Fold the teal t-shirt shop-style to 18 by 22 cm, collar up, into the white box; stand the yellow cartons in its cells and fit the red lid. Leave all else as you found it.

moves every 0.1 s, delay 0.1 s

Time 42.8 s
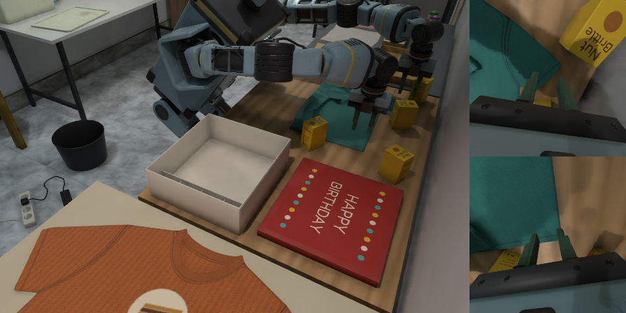C540 R596663471500600500588500453033e522595451 L650662524500600500587500451034e604606586

L500506500
R500501500
hold
hold
R500504500 L500503501
R499508500 L500508502
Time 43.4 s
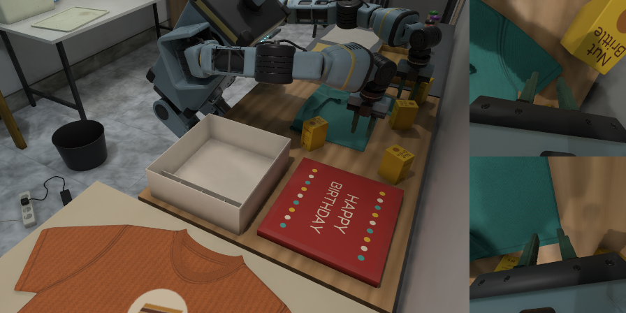C540 R596664471500600500587500451033e522596451 L650664524500600500587500451034e604607587

R499512500 L500513502500500501500
R499514500 L500515502
R499514500 L500513502
R499510500 L500509502
R499505500 L500505501
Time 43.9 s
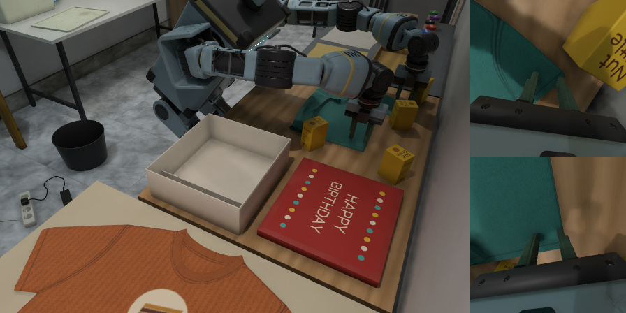C540 R595671472500600500587500451033e523599450 L650671525500600500587500450034e605611588

hold
hold
hold
R501501500 L500501500
R501502500 L500502500
R500503500 L500503500
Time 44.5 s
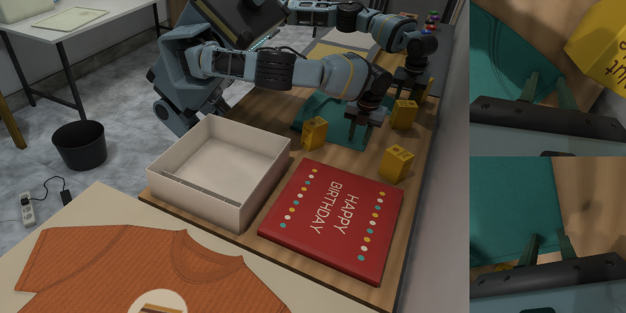C540 R595672472500600500587500451033e523600450 L650672526500600500587500450034e605611588

R500503500 L500503500
R500504500 L500503500
R500504500 L500503500
L501503500
L501503500
L500503500
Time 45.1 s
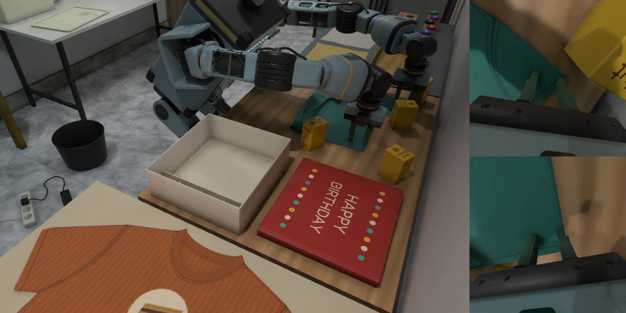C540 R595673472500600500587500451033e523600450 L650673526500600500587500451034e605612588

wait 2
R499504500499500500495 L500503500500500500495
L499503501
R498503501500500500494 L498504501500500500495
R497504501 L498504501
R497504501500500501495 L498503501500500500495
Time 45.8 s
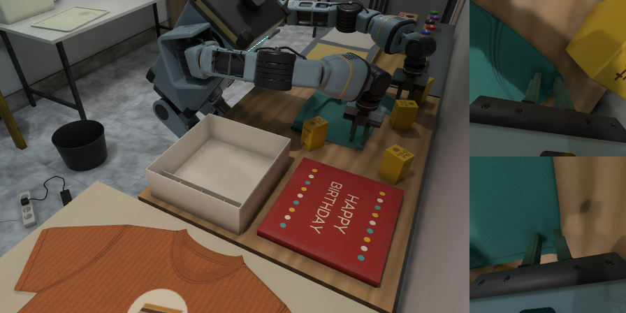C540 R595673472501600500587499451023e522600450 L649673526500600499587500451024e606611590

R497504501500500501500 L498503502
R498504501500500500495 L498504502501500501496
R497503501 L498504502
R497504501500500501496 L497503501500500500495
R497504501 L497504502500500500500
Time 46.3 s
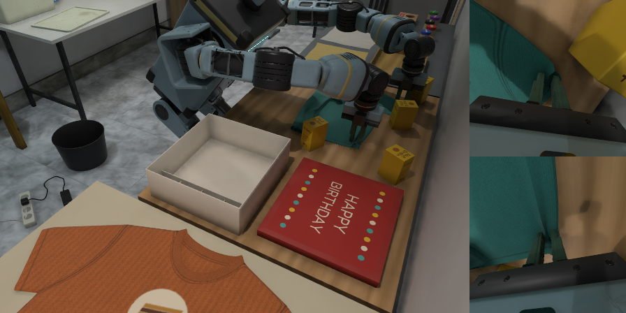C540 R593673472501600500587499451010e522599449 L648673526500600500587500451010e606611592

R497504502500500501497 L498504502501500500497
R497504502 L498504502
R497504501 L498504502
R497504501 L497504502
R497504501
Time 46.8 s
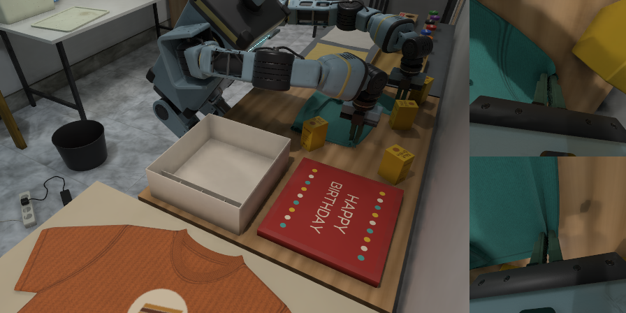C540 R592673473500600500587500450005e521599449 L647673527500600500587500451005e607611593

hold
L499503501
R499503500
L500504501
L500504500
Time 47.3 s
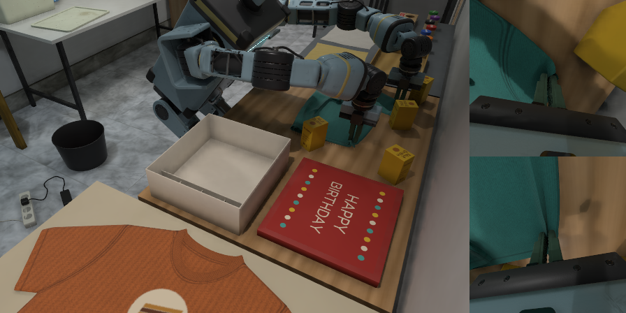C540 R592672473500600500587500450005e521599449 L647673527500600500587500451005e607611593

hold
hold
R498501500499500499500 L498497502499501499500
R498499501498499497500 L496490503498501498500
R497495501497499495500 L494481504498500496495
R497492502497500495500 L492476504497500495500
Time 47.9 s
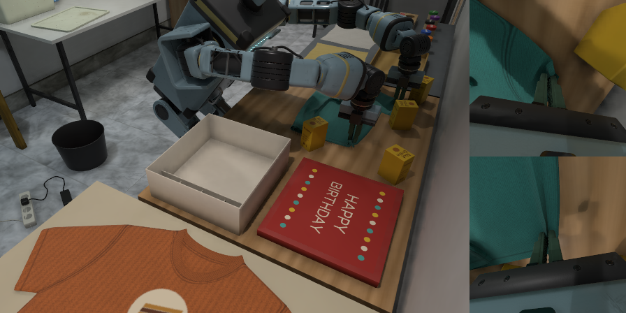C540 R592672474503600498587496451005e519597447 L645670528502600498587497450005e608608598

R496491502497500495500 L491476505497500495500
R496492503497500495500 L489479507497500495500
R495494503497500495500 L486482508498500495500
R495494503497500495500 L485483509498500496500e499484522
R495494503497500495500 L483485510497500496500
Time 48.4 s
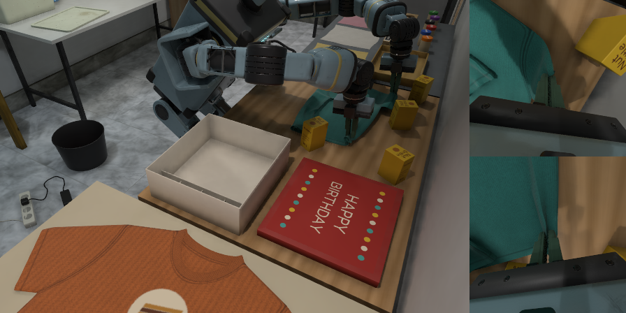C540 R589668475513599492586485452005e514593445 L639659531513599493586486451003e609600610

R494495503497500495500 L481486511497500496500
R494495503497500495500 L481487512498500495500
R493496503497500495500 L480490512498500495500
R494497503497500495500 L479492512498500496500
R494497504497500495500 L478494513498500496500
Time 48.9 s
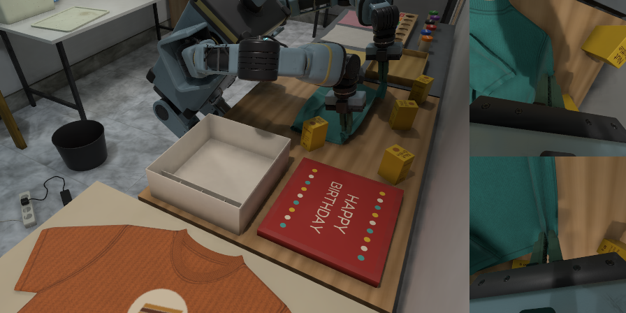C540 R586665477523597487584474453005e510590444 L629652537522597488584475452003e608595622

R493498504497500495500 L478495513497500496500
R493498504498500495500 L478497513497500496500e497495518
R494499504498500496500e495503495 L478499513498500495500e496493516
R494500503497500495500e496506495 L478501512498500495500
R494502503497500495500e496504496 L479504513498500496500
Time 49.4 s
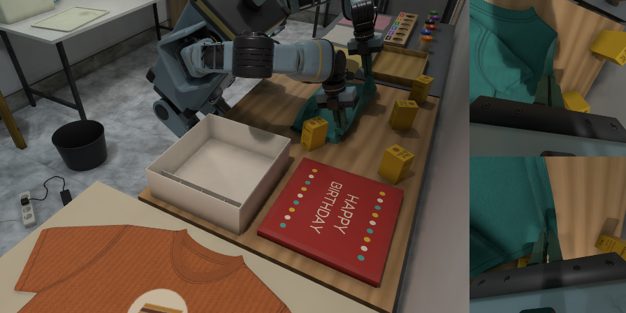C540 R582664479531593483581464454005e507590442 L617650544530594483581466453003e606593631

R495500503497500495500 L480504512497500496500
R495501503497500495500 L480507512497500495500
R495502502496500495500 L481509511498500495500
R495503502496500495500 L483511510498500496500
R496504503497500495500 L484513510498500496500
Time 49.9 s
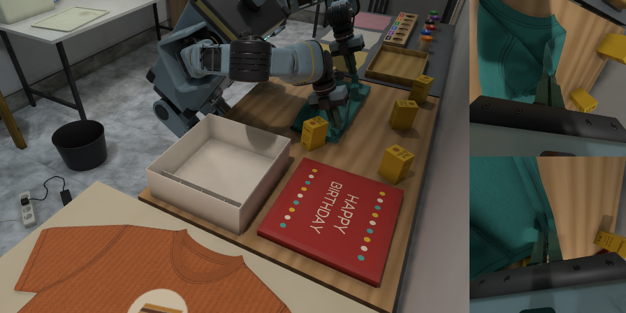C540 R579665480540589477577454457005e506590441 L606653550538590478578456455003e605594637

R496505502497501495500 L485516509497500495500
R497505501497501494500 L487518508497500494500
R497505502497500494500 L489518507497500495500
R498504502498500496500 L491514505498500496500e502504497
R499502501499500498500 L495508503
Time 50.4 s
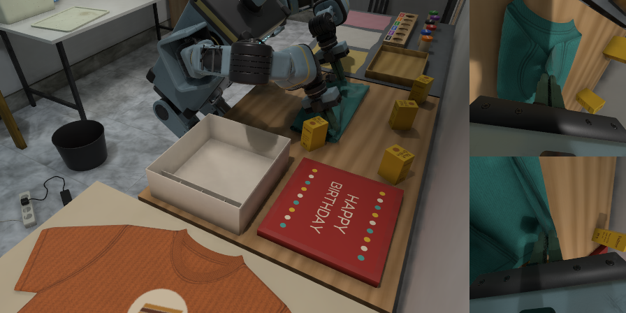C540 R577667482549583472572444459005e507591441 L599662555546585473574447458003e607598637

R500501500 L499502501500500499500
hold
L500500500
hold
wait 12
R499500500499500500500 L499503501
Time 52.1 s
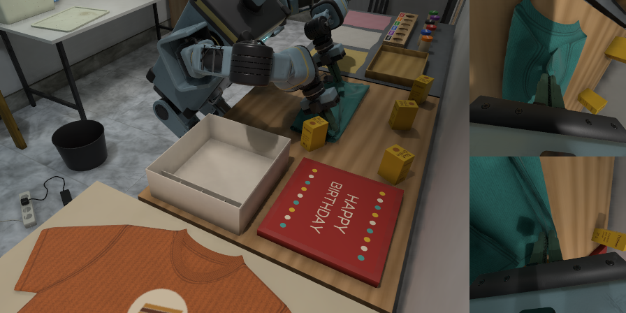C540 R577668482550582472571443459005e507592441 L598663555547584473573446458003e607598637

L499506501500499500500
R499500501 L498507502
R498500501500500500504 L497507502501500501514
R497500502 L496505502501500502507
R498500502500500500510 L496502502501500502508
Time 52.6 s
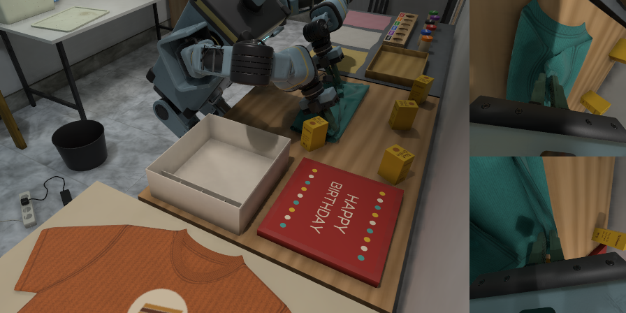C540 R576668482550582471571443460008e507591441 L597666556546585474574447458011e607600636

R497500503501500501500 L496500502
R496500504501500502500 L496500503501500502507
R493500505502500503500 L492500505502500505500
R491500507502500504504 L489500506504500506500
R488500508503500506500e499494502 L487500507505500508500
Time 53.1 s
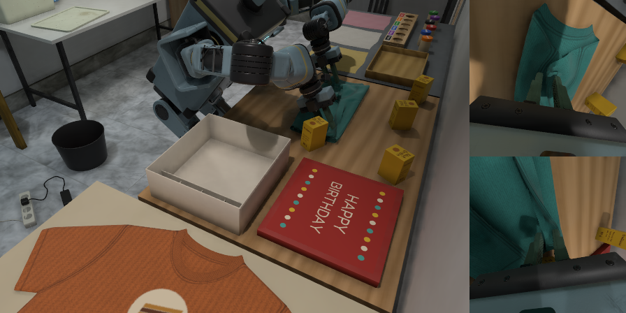C540 R573668485546585473574447458022e507591441 L593666558540589477577454456020e607599637

R487499508504500507500e497493501 L487499507505500509504
R488496508505500507500e496493501 L488496508505500509500
R489493508505500508503e495494499 L489494507505500508500
R490490507505500508500e496501498 L490492505505500508500
R492487505505500508503e495506495 L492489504505500508505
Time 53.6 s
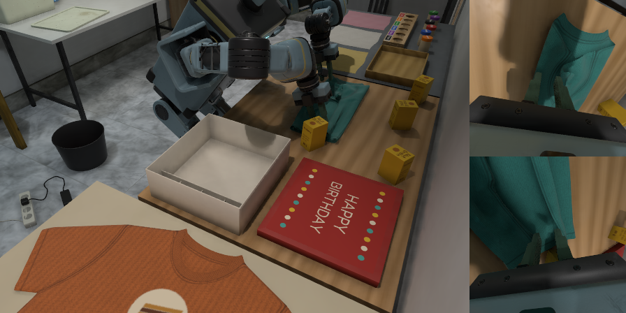C540 R567665489534592481580461455025e505588441 L586664562525596486583471453024e606597638

R494483503505500509500e494500496 L496484502504500507500
R496479502505500510504e496495500 L499480500504500507503
R497474502505500510500e496492501 L501476499504500507500
R497471502506500509500e497495501 L502472499503500507503
R498470501505500509500e499496501 L503471498503500506500
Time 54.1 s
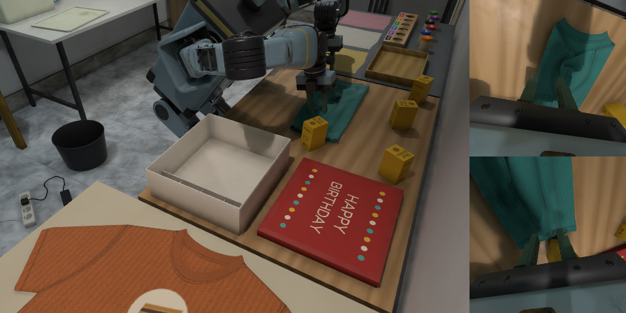C540 R565652490518598490585480452032e502587440 L586652562512599493586486451035e604592639

R498473501505500508503e500495502 L503473498503500505500e500499497
R499479501504500506500e501497502 L502480498502500503500
R499486501502500504500e503502501 L502488499502500502500
R499493501 L501493500501500501500
hold
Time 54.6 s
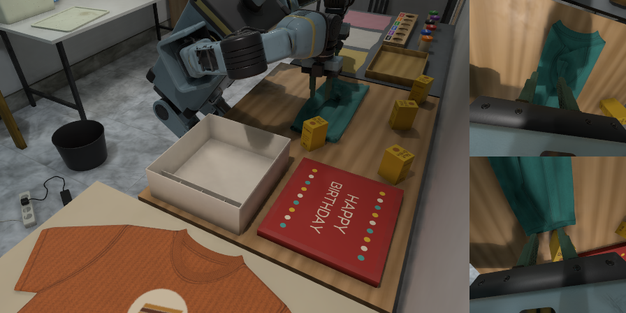C540 R564642490508600496587491451035e503586441 L587642561506600497587493451035e604590638

hold
hold
B499500501
B499501510
L500500500 B499502525
B499504543
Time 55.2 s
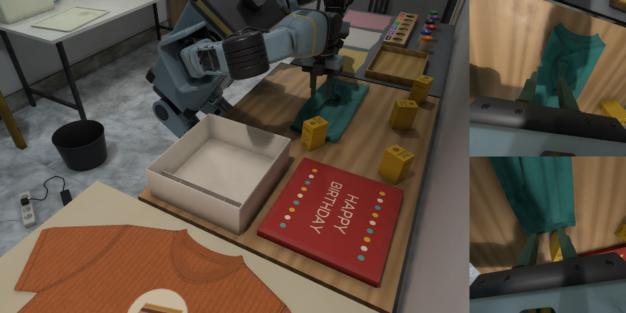C540 R567642494508600496588491454035e507586442 L587642565507600497588493454035e602590643

B498505556
B497506563
B497506564
B497505558
B498504547
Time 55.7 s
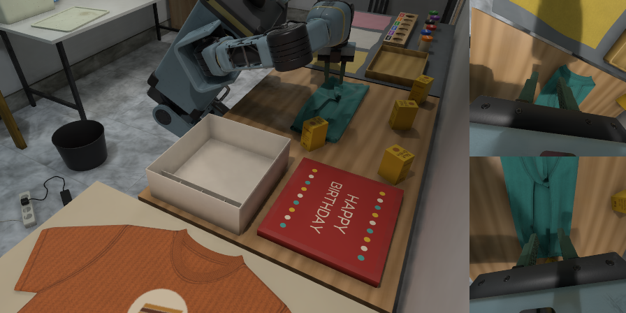C540 R582642519509600497596491475035e536586455 L587642594507600498596493475035e584590672

B499503532
B500501515
hold
hold
hold
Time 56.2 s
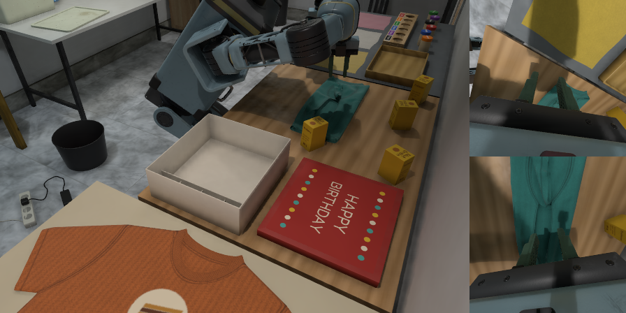C540 R586642526509600498598491480035e543586460 L585642600507600499598493480035e578590678

hold
R502500501500499500500 L501500499500499500500
R505500502500497500500 L502501496500497500500
R509501504500494501500 L503502493499494500500
R513501505499492502500 L505502490499492501500
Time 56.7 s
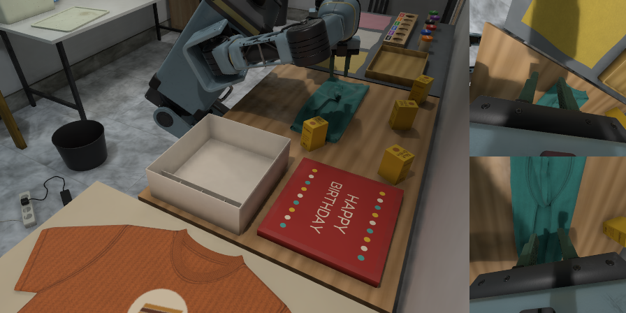C540 R588642527509600498598491485035e544586461 L586643599507600499599492485035e579590677

R516501507499490502500 L506502487499490501500
R518501509499487501497 L507503485499488501500
R520501510499486501500 L508503484499486501500
R522502510499485502500 L508503484499485501497
R523502511500485502500 L508504484498484501500
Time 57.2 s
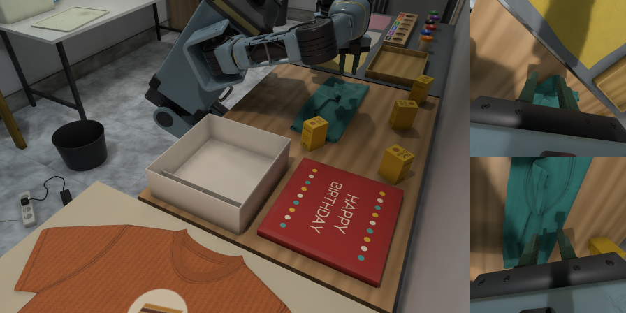C540 R598643532505600498599495509032e552589469 L590644591506600499599495509032e583589669

R522502512500485501500 L508504483498484501500
R521502512499484501500 L507504484499485501500e505497485
R520502512499484501500 L506504485499485500500e504496485
R517503513500486501500 L505505488499486500500e503497489
R515503513500487501500 L504505490499487501500
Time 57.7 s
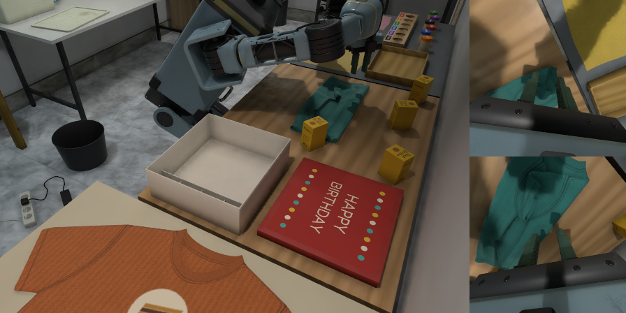C540 R609644538503600498593498537032e559592479 L594647583505600498593496537032e585588661

R514504513500487501500 L504506492499487501500
R513506513500487500500 L503507493499487500500
R512509513500487500500 L502509494499487500500
R512511514500486501500 L502510494499486501500
R512513515500485501500 L502511494500485501500
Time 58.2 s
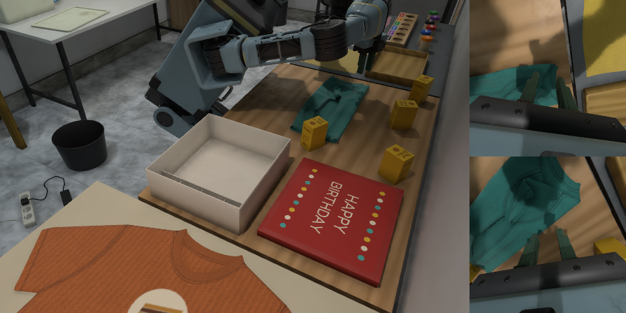C540 R616648546502600499581499559032e564596488 L595651579504600497581498559032e587589657

R512514516500485500500 L502512495500485501500
R512516515500485500500 L502513495500485501500e502501494
R511516515500486501500 L502513495499486500500
R510515513500487501500 L501512495499487500500
R510514512501488500500 L501512497500488501500
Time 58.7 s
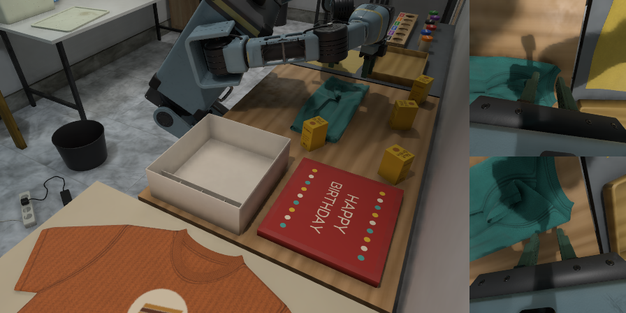C540 R622656554500600499562500579032e567602499 L596658576504600498562499579032e588591654

R508513511501490500500 L501509497500490501500
R506511509500492500500 L501508497500491500500
R504508506500494500500 L500506498500494500500
R503505503500496500500 L500504499500496500500
R502502502500498500500
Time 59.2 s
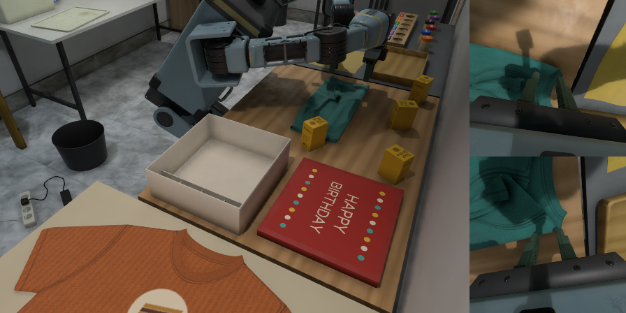C540 R625662558500600500550500587032e569606505 L596662575503600499550500587032e589592652

hold
L500500500
hold
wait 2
R500504500 L500505500
R500510500499500501500 L500510500499500501503
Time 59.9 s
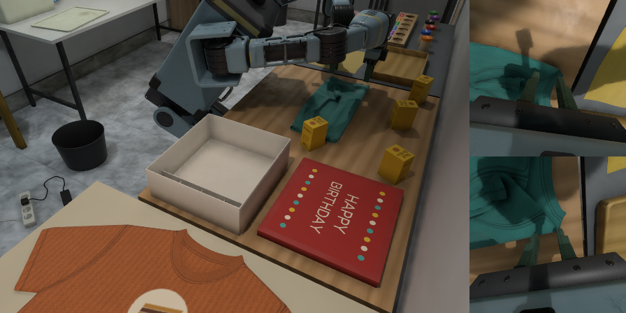C540 R625662558500600500550500587032e569606505 L597663575503600499550500587032e589593652

R499516499 L500515499498500501500
R499518500498500501503 L501517499498500501500e502507499
R500516499 L500516499
R500511500 L500512499
R500507500 L500506499499500500500
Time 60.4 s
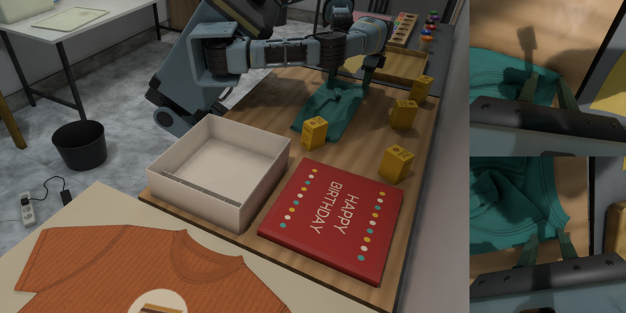C540 R625670558499600497550503587035e569610506 L596670575502600496550502587035e591597652

R499503500500500501497
R500500500
hold
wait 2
L500501500
R500502500500500499503 L500502500
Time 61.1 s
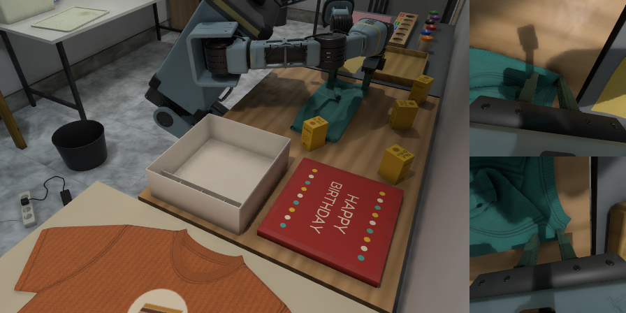C540 R625671558498600497550503587032e570611507 L597671574502600496550503587035e591597652

R500503500 L500503500
R500504500 L500504500
R500503500500500500497 L500504500
R500503500
hold
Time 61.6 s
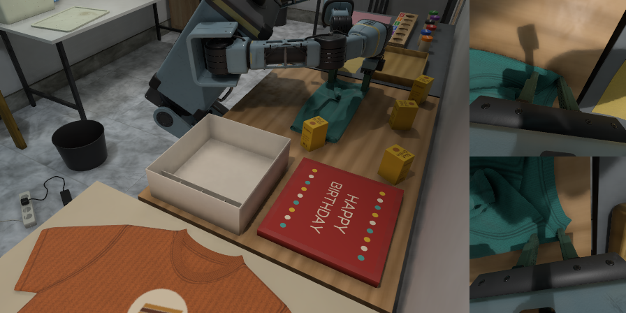C540 R625672558499600497549503587033e570611506 L596672574502600496550503587035e591598652

L500503500
R500503500
hold
R501503500500500501503
hold
R500502500
R500502500500500500497
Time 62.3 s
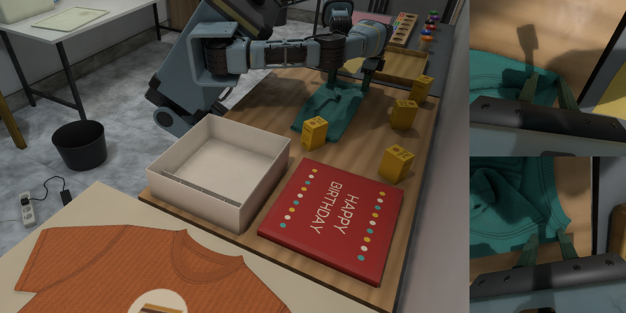C540 R625672558498600497549504587036e570611507 L596672574502600496550503587035e591598652

hold
hold
hold
R500502500500500500497 L501503500500500500495
R500503499
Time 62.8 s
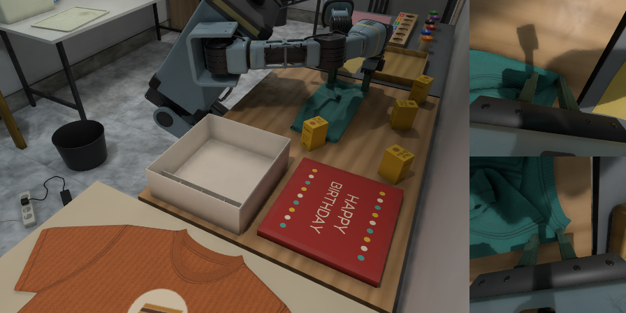C540 R625672558498600497550504587030e570611507 L596672574502600496550503587035e591598652

R499503498500500500495 L500503499500500501490
R499503498 L499502499
R499503498500500500495 L499502498500500500495
R499503497 L498503498
R499504497501500500494 L499503498500500500495
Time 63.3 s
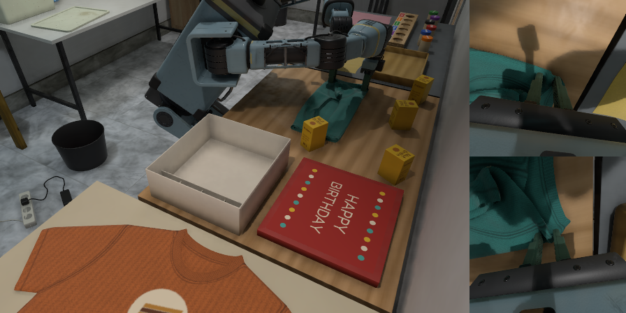C540 R624672557499600497550504587020e570611506 L596672574502600496549503587020e591598651

R499503497 L499503498
R499503498500500500495 L499503498501500500495
R499504497 L498503498
R499504497500500501497 L498503498500500500497
R499503497 L498503497
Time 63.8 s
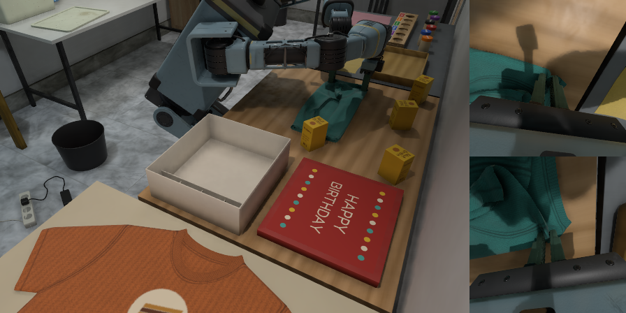C540 R624672556499600497550503587007e569611504 L595672573502600496549503587006e591598650

R499503497
R498504497 L499503498
R499503497 L498503497
R499503497
hold
